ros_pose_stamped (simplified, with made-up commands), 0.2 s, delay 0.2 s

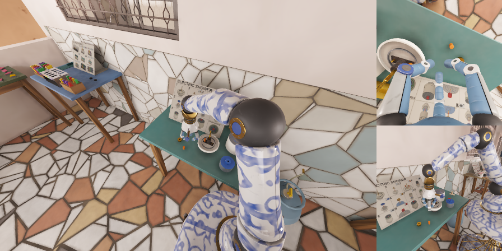R 427 308 936, 4 -1 -100, 35 94 1, 24, tips 0 -20 147, 17 10 147, -17 10 147. Base. Camera 14 177 1527, 63 22 -75, 33 -94 0
pose: {position: {x: 0.4273, y: 0.3076, z: 0.9359}, orientation: {x: 0.176, y: 0.984, z: 0.000, w: 0.023}}
gripper: {position: 0.0238}
thumb: {thumb_x: 0.0000, thumb_y: -0.0198, thumb_z: 0.1467}
index: {index_x: 0.0171, index_y: 0.0103, index_z: 0.1468}
middle: {middle_x: -0.0173, middle_y: 0.0098, middle_z: 0.1469}
base: {forward: 0.0000, left: 0.0000, turn_left: 0.000}

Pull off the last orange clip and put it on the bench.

pose: {position: {x: 0.4411, y: 0.2814, z: 0.9617}, orientation: {x: 0.314, y: 0.949, z: -0.018, w: 0.026}}
thumb: {thumb_x: 0.0000, thumb_y: -0.0200, thumb_z: 0.1466}
index: {index_x: 0.0175, index_y: 0.0106, index_z: 0.1467}
middle: {middle_x: -0.0174, middle_y: 0.0098, middle_z: 0.1469}
base: {forward: -0.0001, left: 0.0000, turn_left: 0.000}
